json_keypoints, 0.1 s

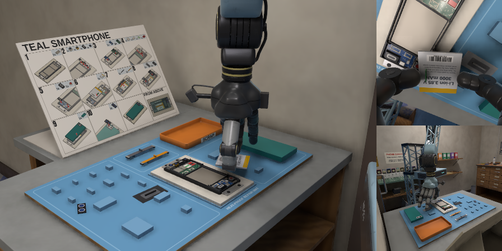R 415 -354 915, 0 0 -100, 11 -99 0, 48, tips 0 -37 160, 30 110 168, 0 34 161, -30 110 168. Camera 226 430 1308, 32 -87 -37, -94 -35 0
{"arm": {"points": [414.8, -353.9, 1035.3, 411.0, -320.0, 915.4, 418.1, -387.5, 915.3], "thumb": [0.0, -37.0, 159.7], "index": [30.3, 110.3, 168.0], "middle": [0.0, 34.2, 160.6], "ring": [-30.3, 110.0, 167.7]}}

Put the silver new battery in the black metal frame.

{"arm": {"points": [423.6, -347.3, 1035.2, 406.8, -319.7, 915.3, 440.8, -374.1, 915.1], "thumb": [0.0, -35.2, 158.9], "index": [30.3, 110.2, 168.1], "middle": [0.0, 31.2, 159.9], "ring": [-30.3, 110.1, 167.6]}}
